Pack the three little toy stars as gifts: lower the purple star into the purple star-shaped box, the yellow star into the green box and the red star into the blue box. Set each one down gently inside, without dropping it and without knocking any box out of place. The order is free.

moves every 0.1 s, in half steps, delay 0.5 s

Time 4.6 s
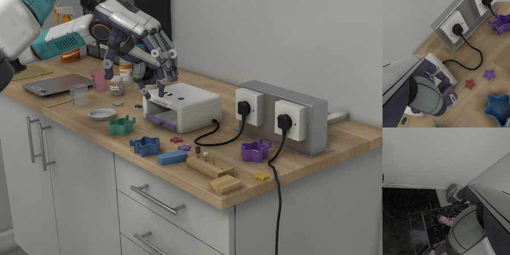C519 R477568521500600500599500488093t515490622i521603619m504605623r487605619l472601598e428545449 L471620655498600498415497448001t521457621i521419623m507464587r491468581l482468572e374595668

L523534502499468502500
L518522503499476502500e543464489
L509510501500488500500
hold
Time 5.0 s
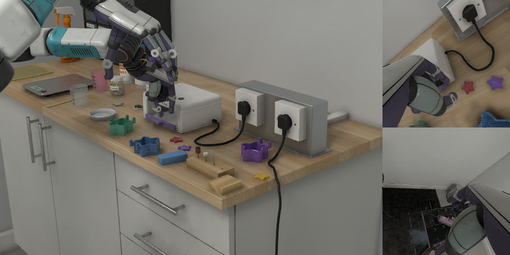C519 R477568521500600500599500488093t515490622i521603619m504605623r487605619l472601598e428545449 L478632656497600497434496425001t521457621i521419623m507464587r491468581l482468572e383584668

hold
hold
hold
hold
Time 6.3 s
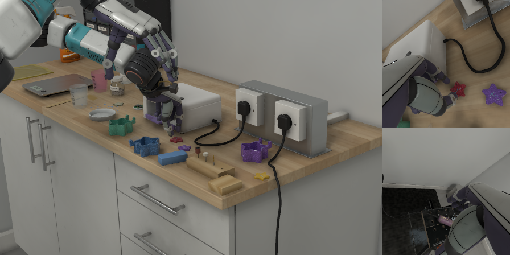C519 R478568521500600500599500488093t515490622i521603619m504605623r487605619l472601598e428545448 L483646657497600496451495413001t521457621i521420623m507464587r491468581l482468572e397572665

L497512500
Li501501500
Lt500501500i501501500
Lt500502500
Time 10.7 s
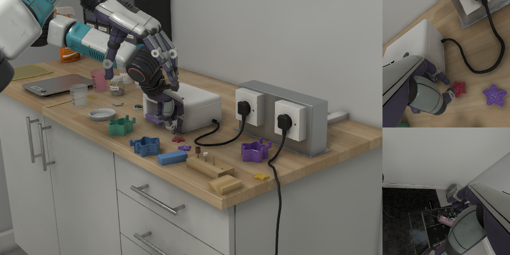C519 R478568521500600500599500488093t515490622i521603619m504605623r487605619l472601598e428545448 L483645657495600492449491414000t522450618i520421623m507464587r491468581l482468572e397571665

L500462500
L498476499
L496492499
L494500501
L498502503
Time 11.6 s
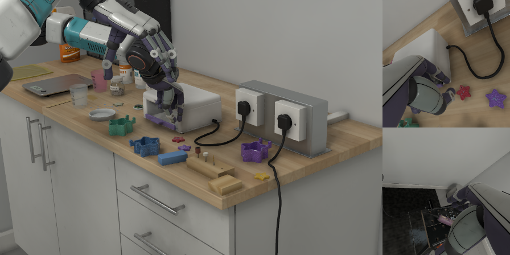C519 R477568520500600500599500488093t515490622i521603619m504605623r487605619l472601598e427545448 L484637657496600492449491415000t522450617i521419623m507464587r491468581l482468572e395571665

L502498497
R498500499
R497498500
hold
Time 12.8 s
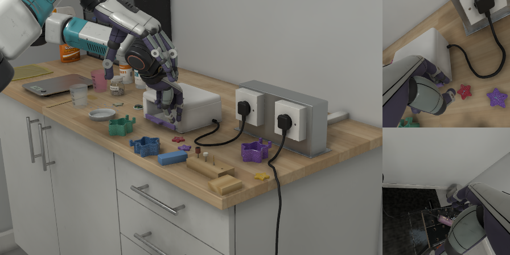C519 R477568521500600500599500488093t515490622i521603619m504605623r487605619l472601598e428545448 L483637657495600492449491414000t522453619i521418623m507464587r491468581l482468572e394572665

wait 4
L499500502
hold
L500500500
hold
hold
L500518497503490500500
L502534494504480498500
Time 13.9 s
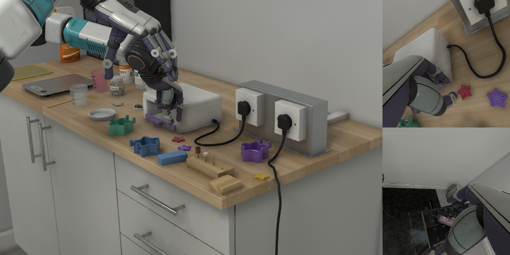C519 R477568521500600500599500488093t515490622i521603619m504605623r487605619l472601598e428545449 L483637657495600492449491414001t521457621i521418623m507464587r491468581l482468572e395572665

R500500497 L504538491504476498500
L504538491504478498500
L502530494504486498500
R499498502 L500520497
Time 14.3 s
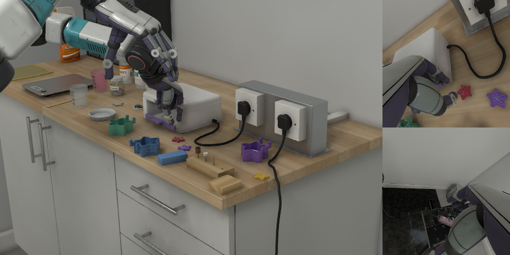C519 R478568521500600500599500488093t515490622i521603619m504605623r487605619l472601598e428545449 L483637657495600492449491414001t521457621i521418623m507464587r491468581l482468572e395571665

L498514499
R496498502 L496510502
L493504503t499501500
R496498499 L496502499t500501500
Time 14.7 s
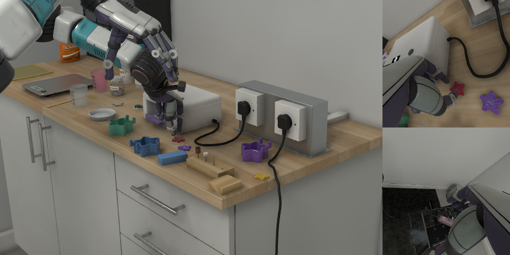C519 R478568520500600500599500488093t515490622i521603619m504605623r487605619l472601598e428545448 L484646656498600495463494407001t521457621i521418623m507464587r491468581l482468572e403567662

R500500497 L502502497
R502500497 L502502497t500499500
L502502497
hold
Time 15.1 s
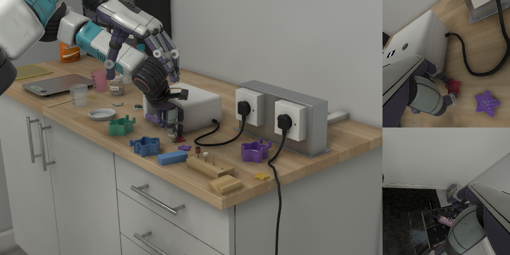C519 R478568521500600500599500488093t515490622i521603619m504605623r487605619l472601598e428545449 L484649656498600496466495406001t521457621i521419623m507464587r491468581l482468572e405567661

Lt500501500
R496498499 L497498500497500500500t500501500
R498498503 L496496502
R502500504 L500496503500502500500
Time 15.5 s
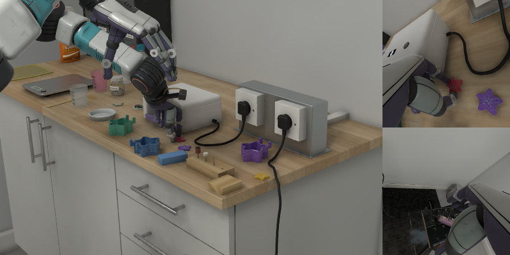C519 R477568521500600500599500488093t515490622i521603619m504605623r487605619l472601598e428545448 L484649656499600496466496406001t521458621i520418623m507464587r491468581l482468572e405567661

L503498502t500499500
L502500501500502500500
R500498500 L500502500
Lt500501500
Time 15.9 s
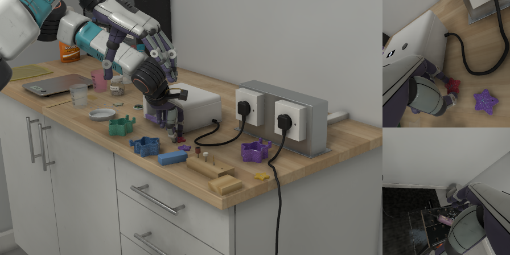C519 R477568520500600500599500487093t515490622i521603619m504605623r487605619l472601598e427545448 L485649655498600496465496406001t521457621i520417623m507464587r491468581l482468572e406567661

Lt500501500
R498500499
hold
Lt501494498
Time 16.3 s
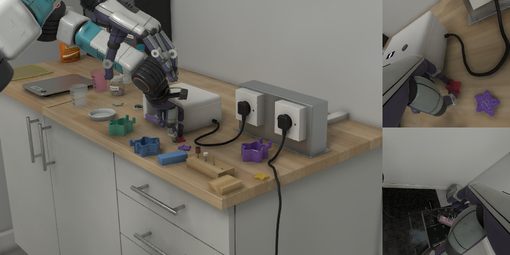C519 R478568521500600500599500488093t515490622i521603619m504605623r487605619l472601598e428545448 L485649655498600495464495407001t521457621i521418623m507464587r491468581l482468572e405567661

hold
Lt501494498
Lt501495497
Lt501495497
Lt501495497
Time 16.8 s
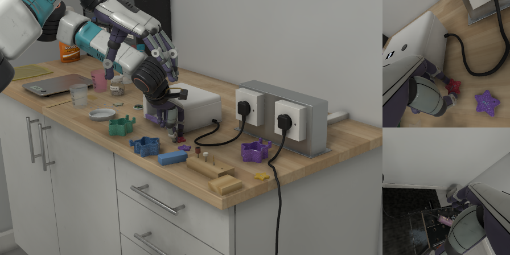C519 R478568521500600500599500488093t515490622i521603619m504605623r487605619l472601598e428545448 L485649655498600496464495407001t521458621i521418623m507464587r491468581l482468572e405567661

Lt501495497
Lt501495497
hold
Lt500497498i500502500
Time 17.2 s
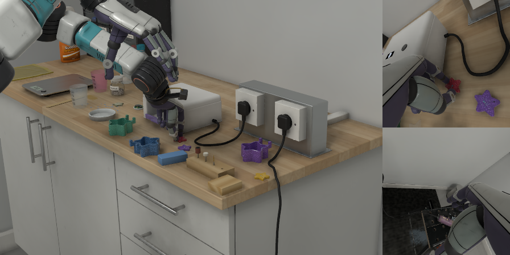C519 R478568521500600500599500488093t515490622i521603619m504605623r487605619l472601598e428545448 L485649655498600496464495407000t522451618i521418623m507464587r491468581l482468572e405567661

hold
hold
L500498500
L500496500
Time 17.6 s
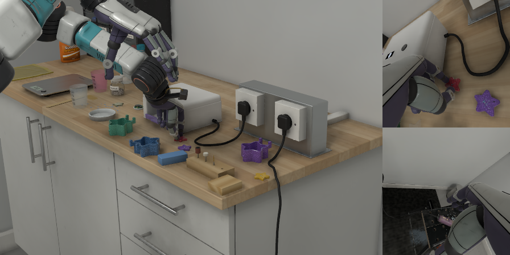C519 R478568521500600500599500488093t515490622i521603619m504605623r487605619l472601598e428545448 L485649655498600495464495407000t523448616i521417623m507464587r491468581l482468572e405567661

L500492500
L498488499
L498484499
L500482500
L500488500
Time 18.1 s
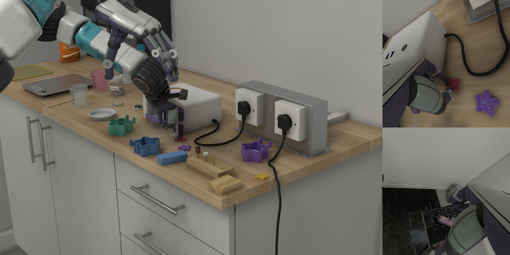C519 R478568521500600500599500488093t515490622i521603619m504605623r487605619l472601598e428545448 L485649655498600495464495407000t523448616i521417623m507464587r491468581l482468572e405567661

hold
hold
L497498500
hold
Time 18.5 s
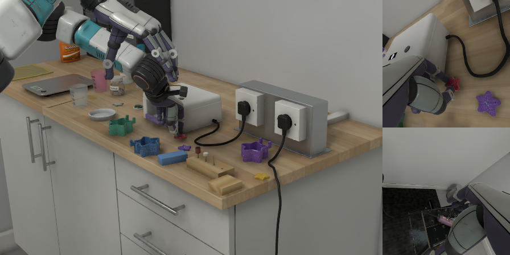C519 R478568521500600500599500488093t515490622i521603619m504605623r487605619l472601598e428545448 L485647655498600495464495407000t523448616i521417623m507464587r491468581l482468572e404567661

R501500498
L501494496499506502500
R498498499 L494484495498514503500
L486476492495522504500
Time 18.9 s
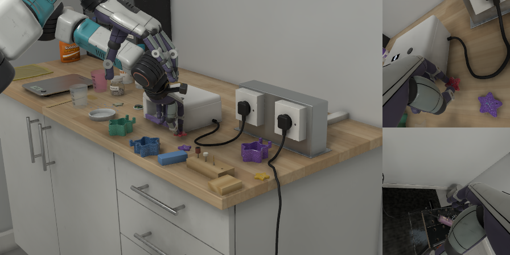C519 R477568521500600500599500488093t515490622i521603619m504605623r487605619l472601598e428545449 L484646656498600495464495407000t523448616i521417623m507464587r491468581l482468572e403567661

L479472488494530505500
L473468483493534507500
R499500502 L468468479493534507500
L466470478493534507500
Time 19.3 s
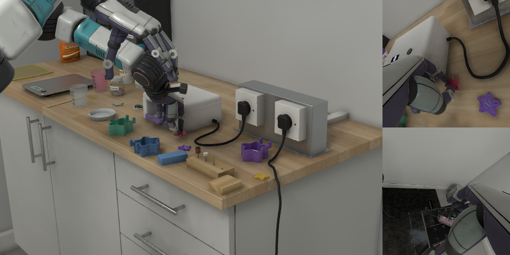C519 R478568521500600500599500488093t515490622i521603619m504605623r487605619l472601598e428545448 L485645655498600495462495407000t523448616i521417623m507464587r491468581l482468572e403566661

L465472477494536508500
L463476473494536508500
L462482470493534507500
L463490473493534507500
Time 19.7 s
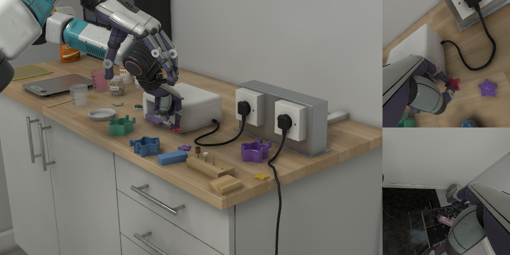C519 R478568521500600500599500488093t515490622i521603619m504605623r487605619l472601598e428545448 L481639652492599492444489418000t523448616i521417623m507464587r491468581l482468572e394572665

L466500475491536509500
L472510480493532507500
L482514487495526506500
L490512493496516505500
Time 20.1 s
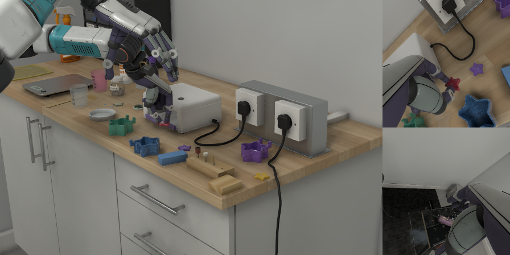C519 R478568521500600500599500488093t515490622i521603619m504605623r487605619l472601598e428545448 L473633647484598490425482437000t523448616i521417623m507464587r491468581l482468572e384583668

L497506498
L500502500500502500500
hold
hold
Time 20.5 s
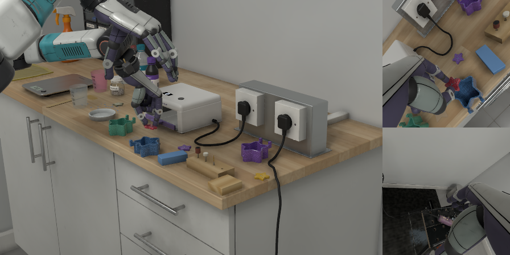C519 R478568521500600500599500488093t515490622i521603619m504605623r487605619l472601598e428545448 L465633641477597490412475459000t523448616i521417623m507464587r491468581l482468572e378591668

L497502498
R498498499 L499508494
R500500500 L499514494e496494502
L497518498500502500500
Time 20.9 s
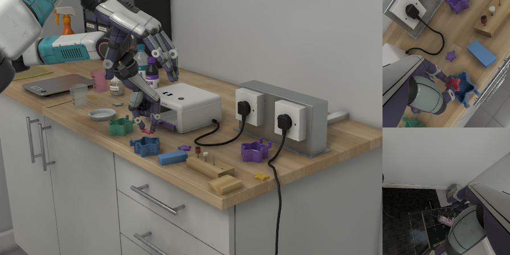C519 R478568521500600500599500488093t515490622i521603619m504605623r487605619l472601598e428545448 L464635641474596491410472466000t523448616i521417623m507464587r491468581l482468572e378592668

R499498502 L498520499
L500524500
L500526500
L500526497
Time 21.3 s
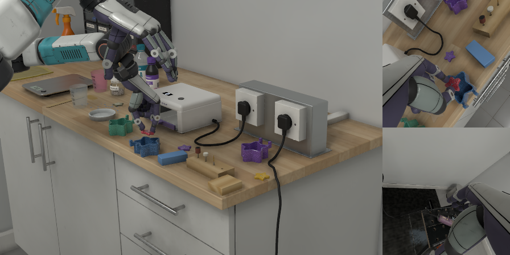C519 R477568521500600500599500488093t515490622i521603619m504605623r487605619l472601598e427545448 L464636640474596491410473466000t523448616i521417623m507464587r491468581l482468572e378592668

L501520498
L500516500
L500510500
L497508500
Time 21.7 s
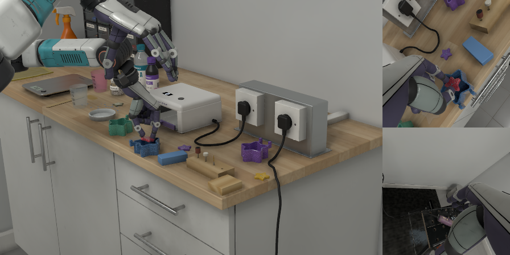C519 R478568521500600500599500488093t515490622i521603619m504605623r487605619l472601598e428545449 L464640640474596491410473467000t523448616i521417623m507464587r491468581l482468572e377592668

hold
hold
R500500500 Li500502500
hold
